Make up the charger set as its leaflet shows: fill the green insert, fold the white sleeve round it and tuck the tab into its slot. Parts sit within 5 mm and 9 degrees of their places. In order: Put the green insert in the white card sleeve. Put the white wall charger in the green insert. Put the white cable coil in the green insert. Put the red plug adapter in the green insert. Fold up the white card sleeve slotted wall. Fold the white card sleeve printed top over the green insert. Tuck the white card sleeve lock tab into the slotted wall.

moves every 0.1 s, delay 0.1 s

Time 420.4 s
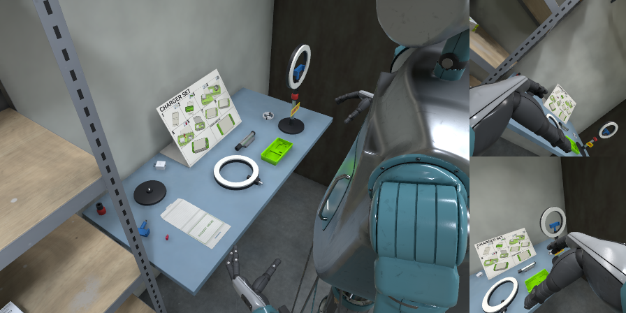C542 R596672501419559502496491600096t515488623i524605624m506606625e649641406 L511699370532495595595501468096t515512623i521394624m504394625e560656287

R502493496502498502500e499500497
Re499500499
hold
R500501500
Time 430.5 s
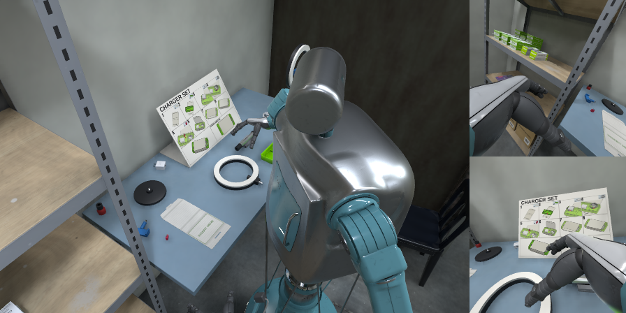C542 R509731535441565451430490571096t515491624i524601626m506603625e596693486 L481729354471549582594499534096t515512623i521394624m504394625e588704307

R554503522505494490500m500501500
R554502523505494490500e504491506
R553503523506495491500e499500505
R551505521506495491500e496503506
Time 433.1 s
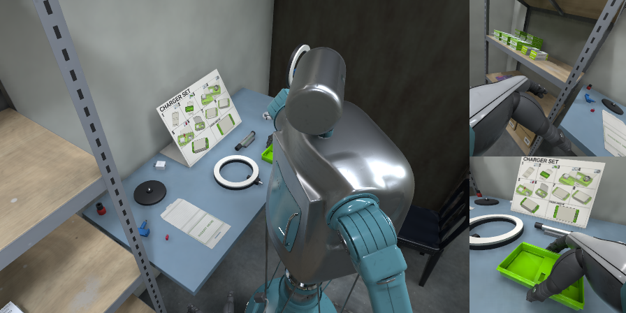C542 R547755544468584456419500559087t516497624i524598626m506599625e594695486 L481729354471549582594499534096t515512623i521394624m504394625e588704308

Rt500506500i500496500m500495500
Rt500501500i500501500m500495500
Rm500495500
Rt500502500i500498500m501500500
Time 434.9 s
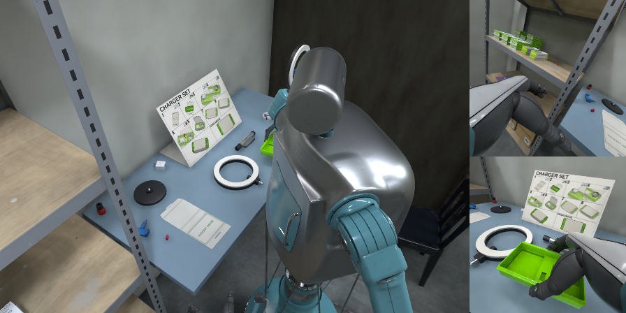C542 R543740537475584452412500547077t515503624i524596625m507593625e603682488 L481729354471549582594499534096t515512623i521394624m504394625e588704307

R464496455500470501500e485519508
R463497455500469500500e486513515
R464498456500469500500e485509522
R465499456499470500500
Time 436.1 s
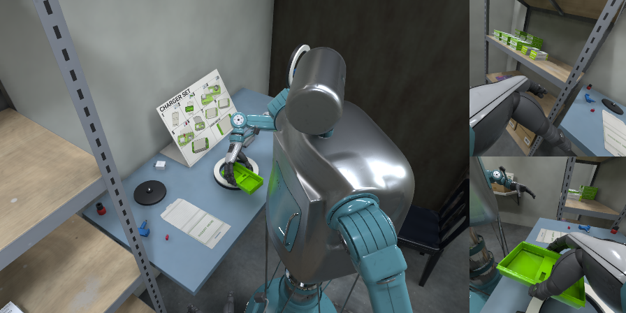C542 R503739483541584464433500426077t516503624i524596625m506593626e568698516 L481729354471549582594499534096t515512623i521394624m504394625e588704308

R474503465499471501500
R475503466500470501500
R477502468500470501500
R479502469500471500500
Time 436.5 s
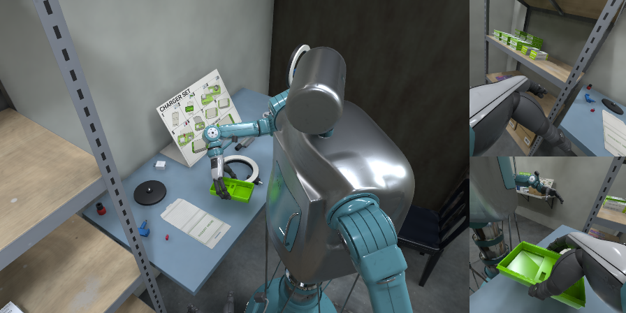C542 R492740469552584484471500404077t516503624i524596625m506593626e539702520 L481729354471549582594499534096t515512623i521394624m504394625e588704308

R480502469499471500500e436500481
R480502470499470501500e436492481
R481502472499470501500e440489476
R482502472499471501500e445488469
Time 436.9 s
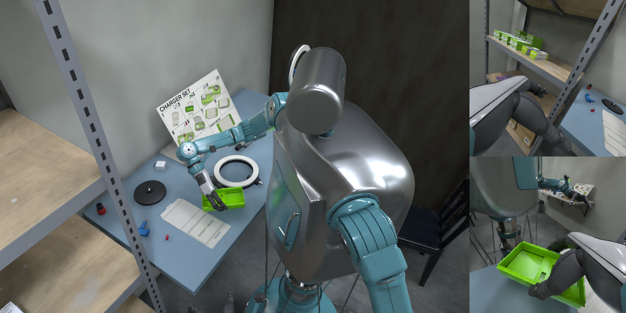C542 R484741457554584508515500401077t516503624i524596625m506593626e512702513 L481729354471549582594499534096t515512623i521394624m504394625e588704308

R483502471500471501500e448486463
R483502471500470501500e452484458
R483503472500470501500e456482454
R483508474499473500500e464483452
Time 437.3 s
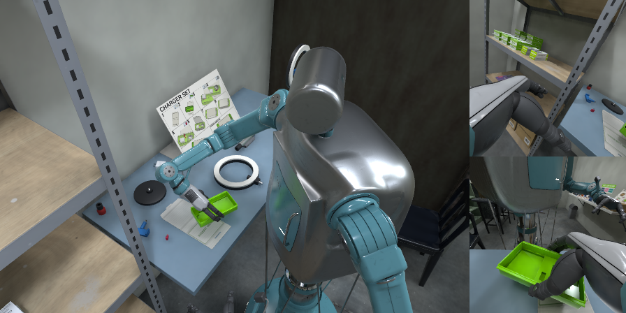C542 R476742446545584530556499417077t516503624i524596625m506593626e489696497 L481729354471549582594499534096t515512623i521394624m504394625e588704308

R486513477500477500500e473485453
R491520485500485501500e485491465
R496523494e494496481
R499516500500499501500e498499493
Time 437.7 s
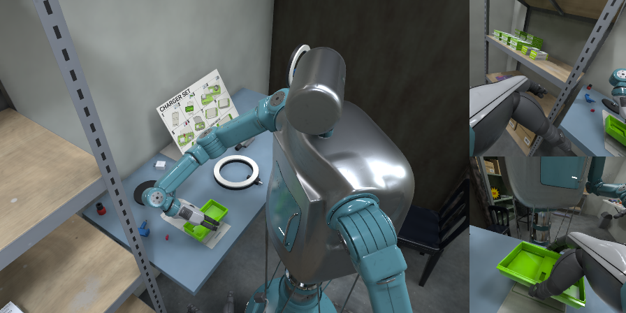C542 R470748437533584543580499440077t516503624i524596625m506593626e478690478 L481729354471549582594499534096t515512623i521394624m504394625e589704308

R500506500
Rt500515500m499492499
hold
R500500500499500500500
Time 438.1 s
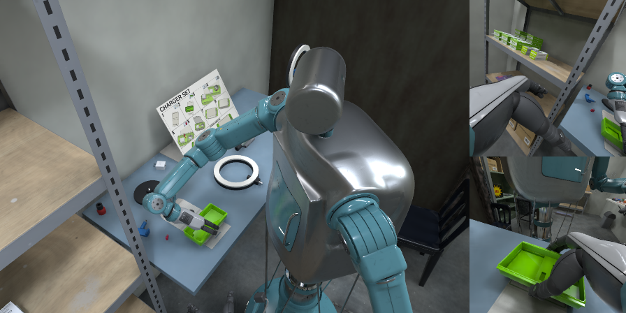C542 R469752437532584543580500441077t516503624i524596625m506593625e477690476 L481729354471549582594499534096t515512623i521394624m504394625e588704308

R499501501498499500500
R498502501498498499500
R499503500498499499500
R500504499
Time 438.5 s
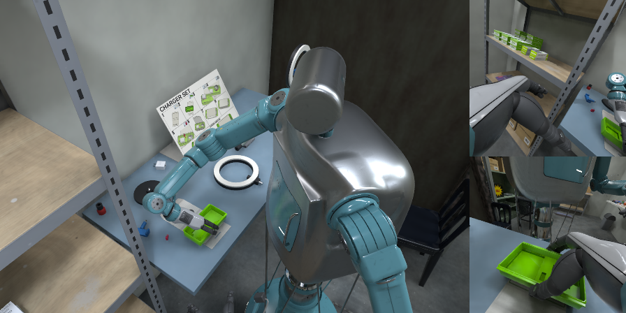C542 R469752438532585542581498442077t516502624i524596625m506592625e477690476 L481729354471549582594499534096t515512623i521394624m504394625e588704307

R500505500500500500500
R500505500
R500503500
Rt499516500i500491501
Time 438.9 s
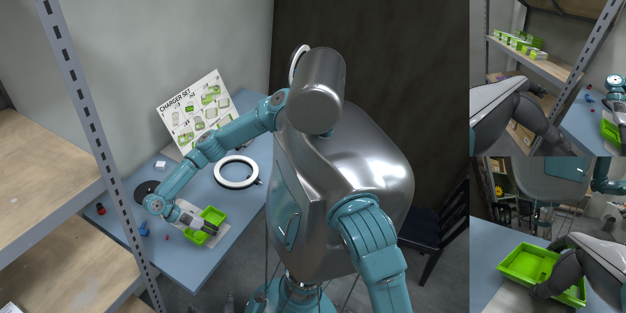C542 R469754437533585541581497442077t516502624i524596625m506592625e477691475 L481729354471549582594499534096t515512623i521394624m504394625e588704307

hold
hold
Rt500508501i500495501m500496500
Rt501500500i499500500m500499500
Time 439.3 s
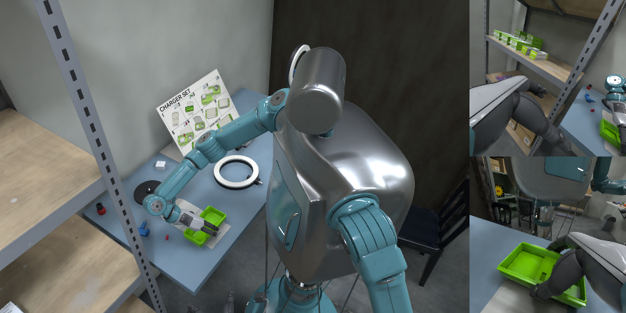C542 R469755437532585541581497442078t514502624i524596625m506593625e477691475 L481729354471549582594499534096t515512623i521394624m504394625e588704308

Rt501499500i500501500m500501500
Rt501499500i500502500m500502500
Rt500499500i500502500m500502500
Rt500498500i500502500m500503500
Rt500490500i500504500m500507500
Rt500492500i500503500
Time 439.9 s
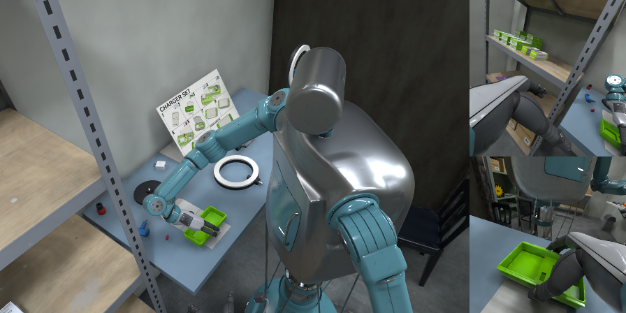C542 R469755437532585541581497442084t515499624i524599625m506596625e477691475 L481729354471549582594499534096t515512623i521394624m504394625e588704307

Ri500503500
Ri500500501
R500495500
R500487500
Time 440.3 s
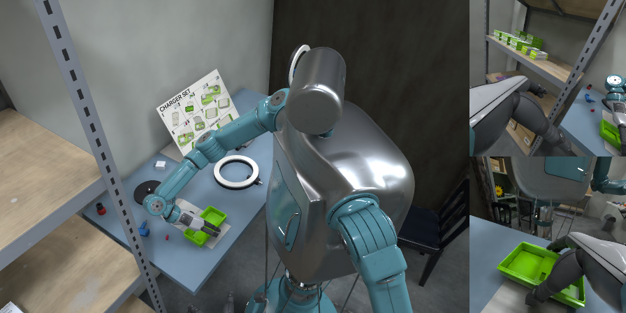C542 R469754437532585541581497442096t515491624i524603625m506602625e477691475 L481729354471549582594499534096t515512623i521394624m504394625e588704307

R500479500
R500472500e493487512
R500476500e492485510
R500488500
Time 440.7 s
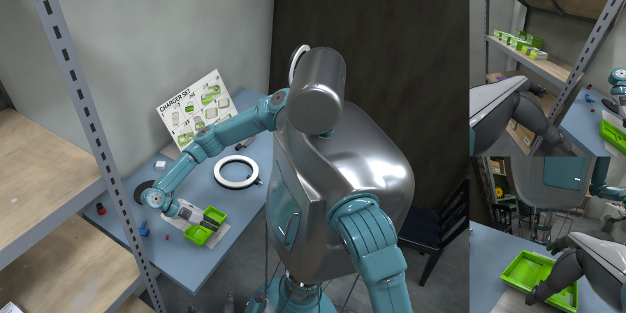C542 R469745437532585541581498442096t515491624i524602625m506602625e476688479 L481729354471549582594499534096t515512623i521394624m504394625e588704307

hold
hold
hold
Ri499500500m500494500
Rt500499500i496502500m499475494
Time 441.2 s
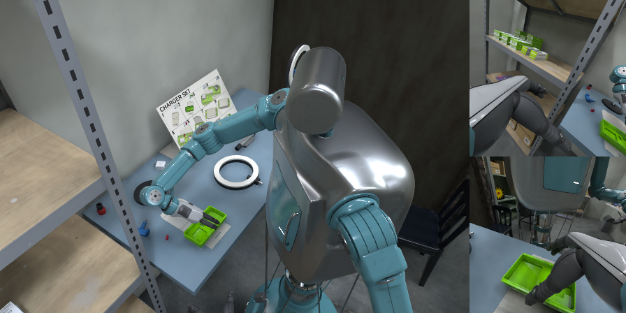C542 R469743437532585541581497442096t515491624i524602625m506602625e475686480 L481729354471549582594499534096t515512623i521394624m504394625e588704307

Rt500497500i493503499m499452475
Rt500497499i493502499m500451455
Ri495501499m501470461
hold
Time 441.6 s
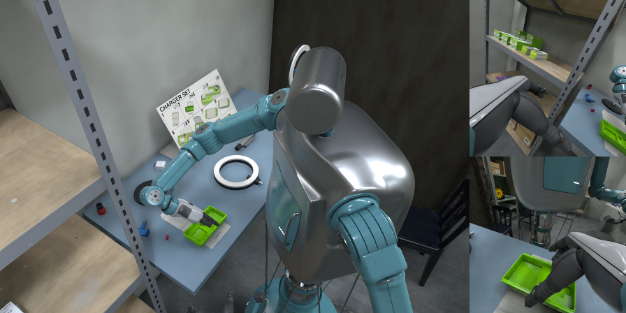C542 R469743437532585541581497442073t515489623i517605624m505548591e475686480 L481729354471549582594499534096t515512623i521394624m504394625e588704307

Rm501498493
Rm500499494
Ri500503499
Rm500500497
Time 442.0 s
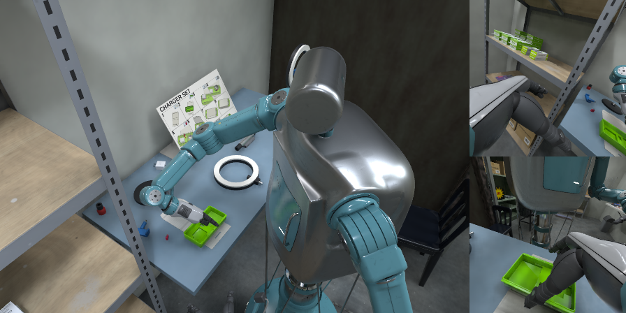C542 R469743437532585541581497442070t515488623i515603625m506544576e475686480 L481729354471549582594499534096t515512623i521394624m504394625e588704308

R500499498499504501500t500510502i500494501
R500498495497513504500t500516501i500488501
R500497492496521507500t500516501i500487501
R501496491495527509500t500511500
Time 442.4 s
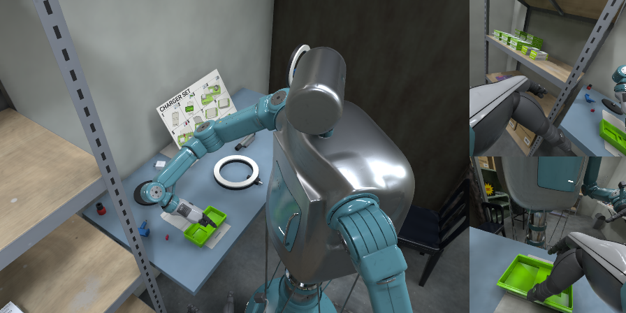C542 R469743436534587535574499432054t515500625i515594627m506544574e476686483 L481729354471549582594499534096t515512623i521394624m504394625e588704308

R501496490494530510500t500511500i500492499
R501496489493532510500t500507500i500490500
R501496489493532510500t500505500i500490500
R501496490493532510500t500504500i500495500e522496539
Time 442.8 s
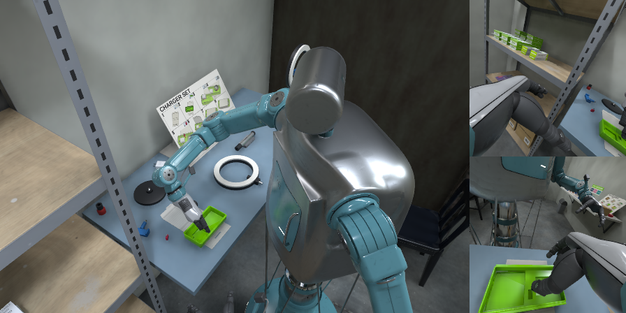C542 R469741430531594513538501408037t515511624i515583626m506544574e482687499 L481729354471549582594499534096t515512623i521394624m504394625e588704307

R500496492493532509500i500498500
R498496494492532507500t500504500i500495500
R496496496491532505500t500499500i500499500
R494496499490532504500t500501500
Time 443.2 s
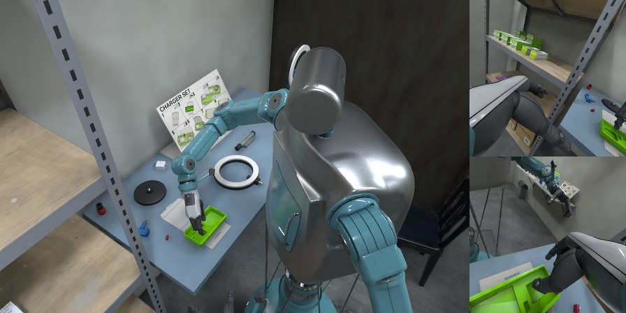C542 R468740426521597492493493400031t515515624i515577626m506544574e492685514 L481729354471549582594499534096t515512623i521394624m504394625e588704307

R493495502490532502500t500499500
R491495505489532500500t500501500i500501500
R489496508487531498500
R487496511486530497500
